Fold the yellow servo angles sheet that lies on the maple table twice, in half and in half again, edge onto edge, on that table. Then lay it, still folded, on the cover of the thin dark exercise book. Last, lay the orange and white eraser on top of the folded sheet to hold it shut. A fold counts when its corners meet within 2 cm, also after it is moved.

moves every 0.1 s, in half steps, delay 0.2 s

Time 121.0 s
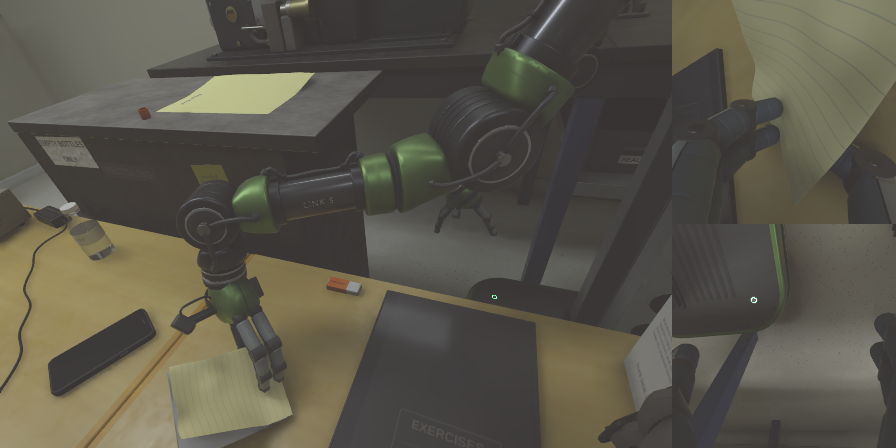C537 R572659439513599503410510543126t500425646i512574647m488574647e623561454 L462609312538572442443568546003t500510644i512491646m488491646e535544346

L503498498534502512500
L506496498536500525500
L506498498535500531500
L503500500537500533500t500499500i500499500m500501500
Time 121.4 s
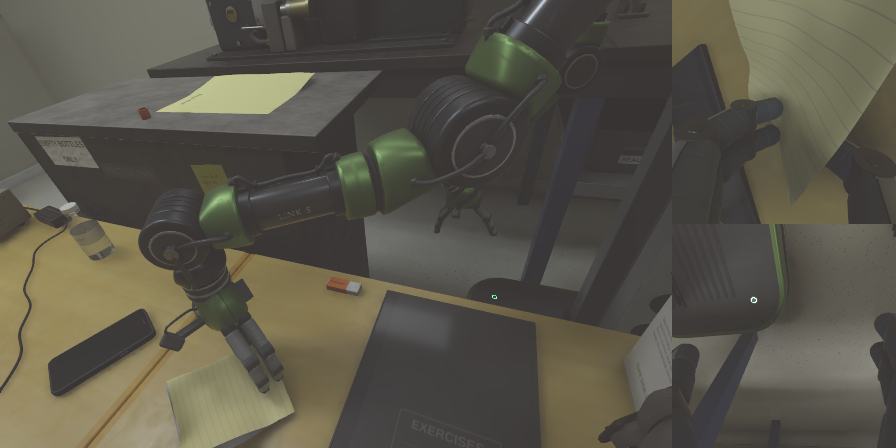C537 R572659439513599503410510543126t500425646i512574647m488574647e623561454 L462610313540581456446559560002t500510644i512491646m488491646e535544342

L498502504535500534500t500504501i500496501m500496501
L496502505535500534500t500506501i500494501m500494501
L500502503535500534500t500506501m500494501
L503500500535500531500t500506500i500495500m500494500
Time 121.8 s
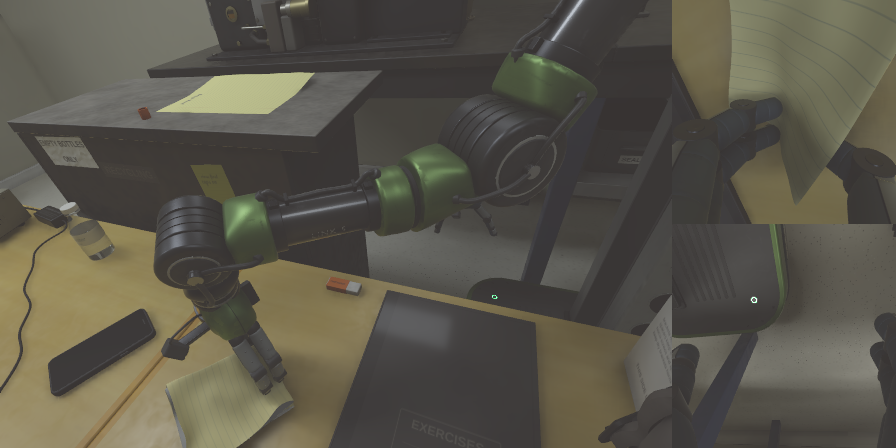C537 R572659439513599503410510543126t500425646i512574647m488574647e623561454 L462610313523594474437534569006t500512645i512489646m488489646e544548339

L504500499531500529500t500506501i500496500
L503500500528500524500t500507501i500496500m500495500
L501502502523500521500i500496500m500494500
L500500503515500514500t500504500i500495500m500493500
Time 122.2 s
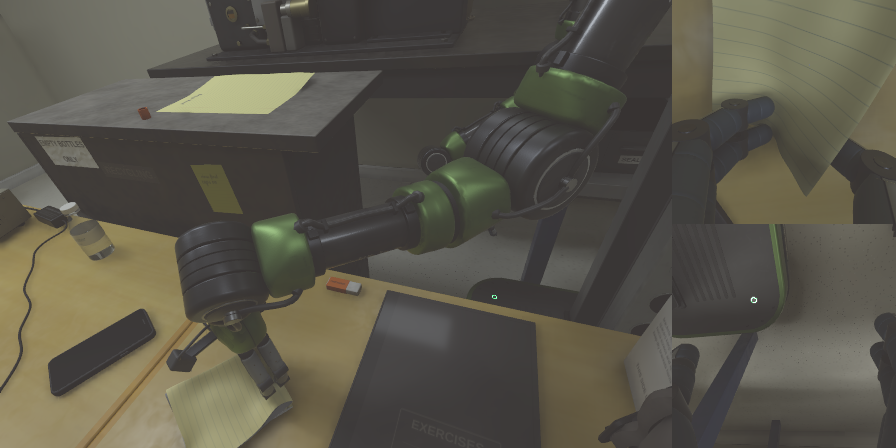C537 R572659439513599503410510543126t500425646i512574647m488574647e623561454 L461611314506600493433509574018t500519645i512483647m488483646e550551337

L499502506509500508500i500495500m500493500
Li500496500
Lm500495501
hold
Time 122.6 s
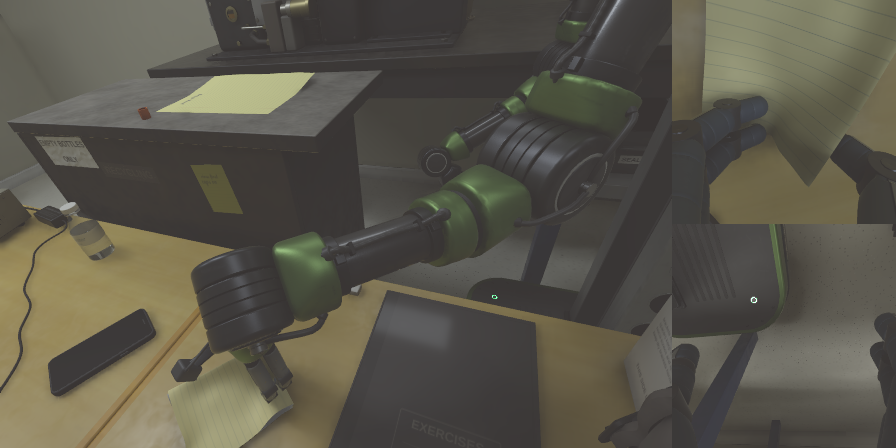C537 R572659439513599503410510543126t500425646i512574647m488574647e623561454 L461611314498600502433497574028t500523646i512478646m488478646e552552336

Lt500497499i500501500m500499501
Lt500495498i500503500m500502500
L503500500
Lt500496499
